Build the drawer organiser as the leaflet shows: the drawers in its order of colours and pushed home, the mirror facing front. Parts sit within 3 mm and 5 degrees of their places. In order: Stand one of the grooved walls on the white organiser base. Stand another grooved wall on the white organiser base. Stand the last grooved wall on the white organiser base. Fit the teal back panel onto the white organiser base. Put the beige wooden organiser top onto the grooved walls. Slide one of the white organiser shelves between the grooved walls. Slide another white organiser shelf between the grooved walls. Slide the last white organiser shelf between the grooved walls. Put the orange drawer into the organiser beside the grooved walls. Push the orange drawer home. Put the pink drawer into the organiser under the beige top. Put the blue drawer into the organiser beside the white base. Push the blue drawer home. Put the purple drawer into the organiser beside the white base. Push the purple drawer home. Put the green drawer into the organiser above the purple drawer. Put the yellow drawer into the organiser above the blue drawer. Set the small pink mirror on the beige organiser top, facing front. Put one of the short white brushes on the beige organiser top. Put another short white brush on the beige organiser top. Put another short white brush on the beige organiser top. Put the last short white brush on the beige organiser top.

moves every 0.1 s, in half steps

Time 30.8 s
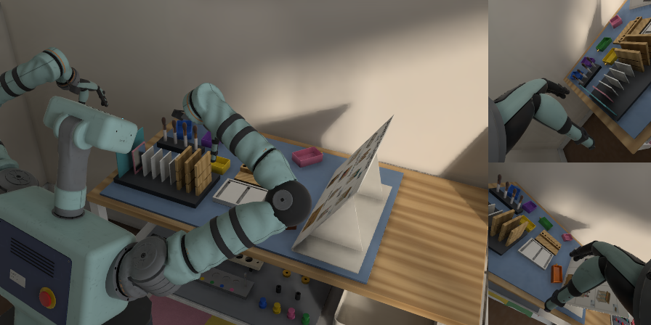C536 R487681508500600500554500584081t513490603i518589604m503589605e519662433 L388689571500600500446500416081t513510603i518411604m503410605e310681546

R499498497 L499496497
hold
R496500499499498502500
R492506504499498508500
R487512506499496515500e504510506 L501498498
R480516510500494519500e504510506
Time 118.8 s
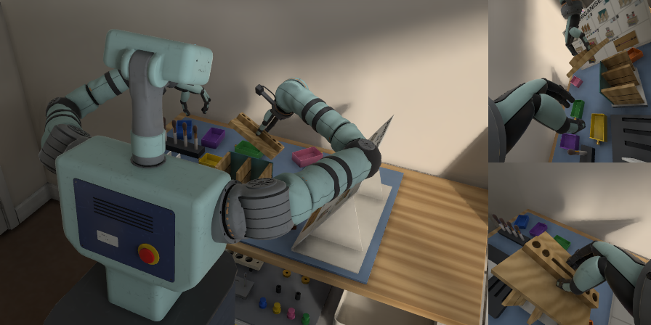C536 R510702562448585496538527589021t512522604i517555605m503556605e564667479 L463694579508600502404509474035t512485605i518436606m503437606e374680548

R442534460507496445500
R449540465507496445500
R457540470508498448500
R471532479506498460500
R484522486503498473500
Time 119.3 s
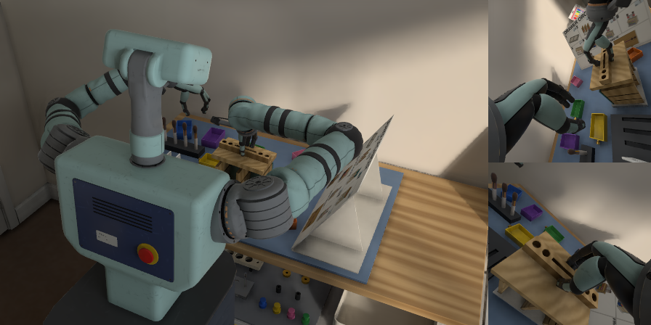C536 R500713555491600501543503590021t512522604i517555605m503556605e555662487 L463694580508600502404509474035t512485605i518436606m503437606e375680548

R494510492502500488500
R499500496
hold
hold
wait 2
R501496496
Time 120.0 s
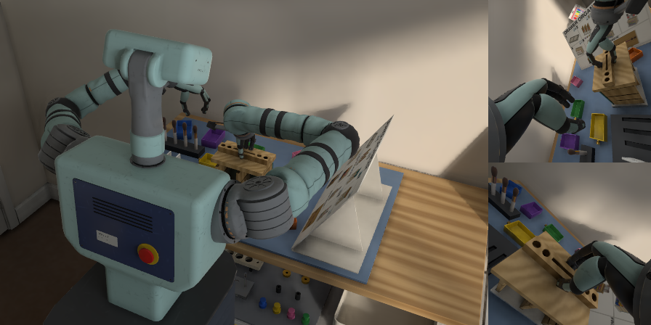C536 R500714555494600502543501590021t512522604i517555605m503556605e553662489 L463694579508600502404509474035t512485605i518436606m503437606e375680548

R503496497
hold
hold
hold
R501502496499500497500
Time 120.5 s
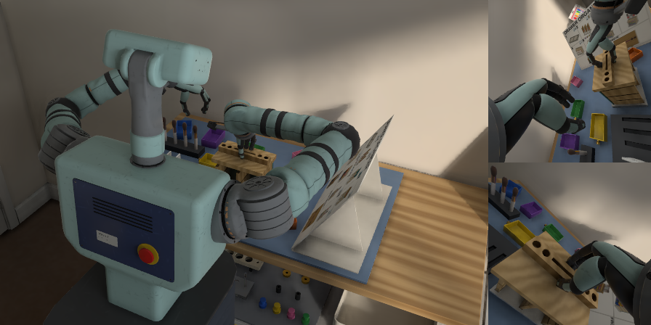C536 R500715555494600502543501590021t512522604i517555605m503556605e553662489 L463694579508600502404509474035t512485605i518436606m503437606e374680548

R501508496
R499510497499500496500
R499508497
R501506498
R501506496
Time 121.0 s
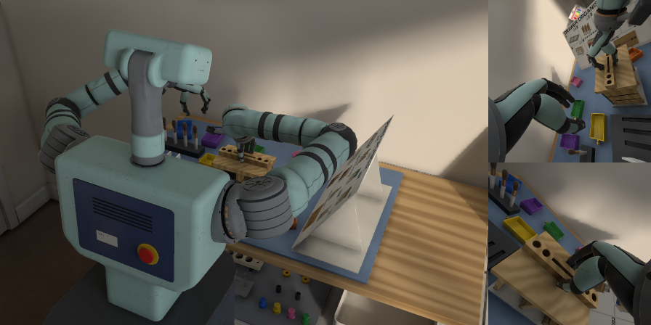C536 R500718555497600501543501590021t512522604i517555605m503556605e552664490 L463694579508600502404509474035t512485605i518436606m503437606e375680548

R501504496
R501502496
R501504496
R501504498
R501504498
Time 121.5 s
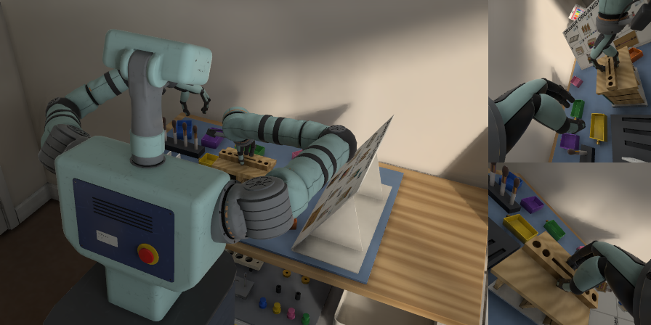C536 R500720555497600501543501590021t512522604i517555605m503556605e552665490 L463694579508600502404509474035t512485605i518436606m503437606e375680548

R499502496
R499500496
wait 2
R501498498t501510498i500494499m500497500 Lt500494500i500507500m500506500
Rt500499500i500499500m500499500 Lt500489500i500511500
Ri500501500m500501500 Li500506500m500506500
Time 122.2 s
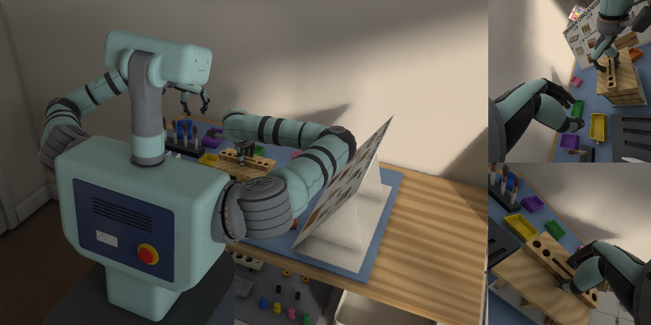C536 R500721555497600501543501590022t512521604i517556605m503556605e552666490 L463694579508600502404509474026t512480605i518442606m503441606e375680548

Rt500499500i500502500m500502500 Lt500494500i500506500m500506500
Rt500499500i500502500m500503500 Lt501498499i500503499m500502499
Rt500498500i500503500m500503500 Lt501495498i500507498m500503499
Rt500492500i500508500m500509500 Lt500499500i500501500m500502500
Rm500510500
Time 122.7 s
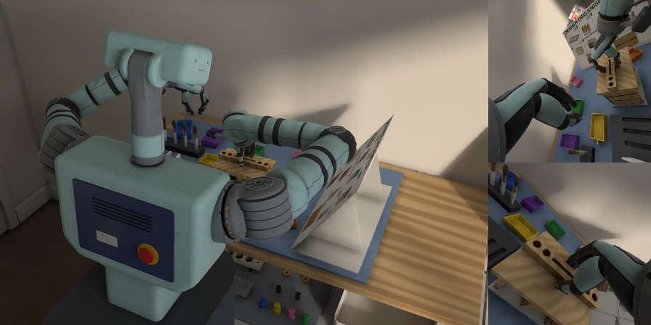C536 R500721555497600501543501590030t512518605i517560605m503560605e552666490 L463694579508600502404509474011t513472604i518450605m503446605e375680548

Rt501495500m500510500 Li500498501
Ri501502500
Rm501504500
hold
R501492496m501501500 L495504496500504500500
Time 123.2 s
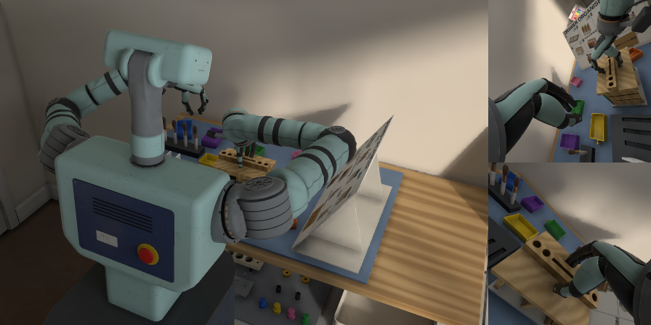C536 R500721555497600501543501590042t513513605i518566606m504570605e552666490 L463694579508600502404509474013t513474605i518448605m503447605e375680548

R501482496m500499500 L487516493499512502500
R499472497m500497500 L474534489501524503500
R499462497m499496500 L461554484501536504500
R506458496501496498500 L453568482500544506500
R514460496503490499500 L452576481500548506500
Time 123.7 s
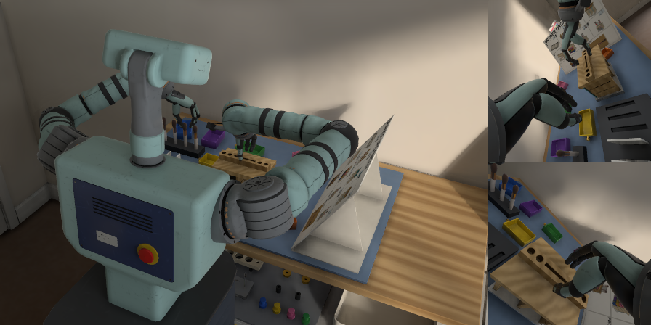C536 R501713555497600501542500591041t513513605i518566606m503567605e553661489 L454706577506600501400506501013t513474605i518448606m503447605e369686544

R532454492503480497500 L458580481502550507500
R557442488506468496500 L467580484502548507500
R577438487508462496500 L477568488500540506500
R588444484508460496500 L486548491500528506500
R579456485508464496500 L493526495501516504500
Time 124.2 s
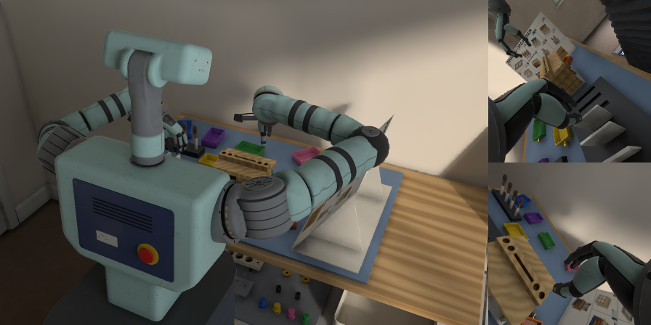C536 R517699552500600507513494599041t513513605i518566606m503566605e568657474 L446727574501600500408501540013t513474605i518448606m503447605e369694541

R557470488505474498500
R532482492503486499500 L499500497
hold
hold
R500498500
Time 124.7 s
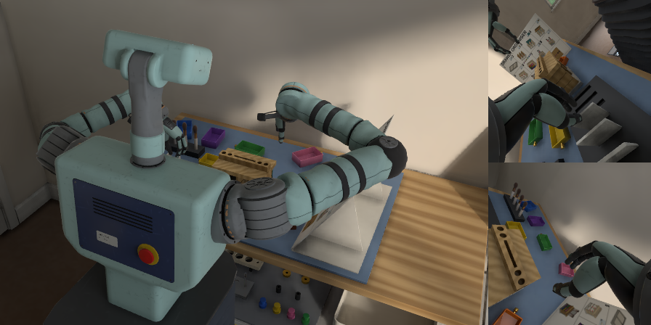C536 R525695551500600509500491600041t513513605i518566606m503566605e573657466 L445728573500600500409500542013t513474605i518448606m503447605e370695541

hold
hold
L501510498
L499522497
L498526499
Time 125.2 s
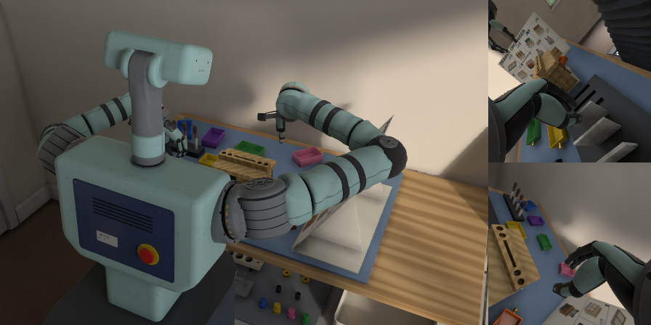C536 R526695551500600509500491600041t513513605i518566606m503566605e573657466 L445731573500600500409500542013t513474605i518448606m503447605e370696540

L500526500e511522493
L501520498
L499512497
hold
hold
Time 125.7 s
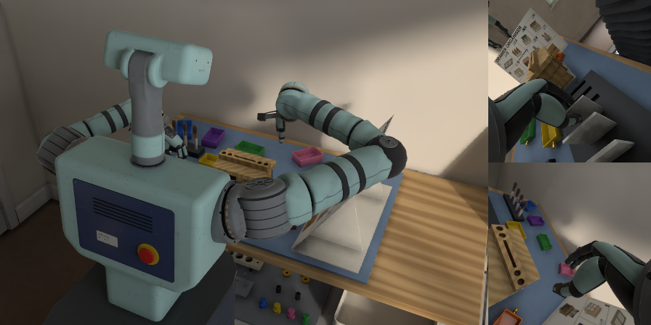C536 R525695551500600509500491600041t513513605i518566606m503566605e573657466 L445736574500600500409500542013t513474605i518448606m503447605e371700539

hold
Lt500494500i500506500m500506500
hold
Lt500494500i500506500m500506500
Lt500494500i500507500m500506500
Lm500504500
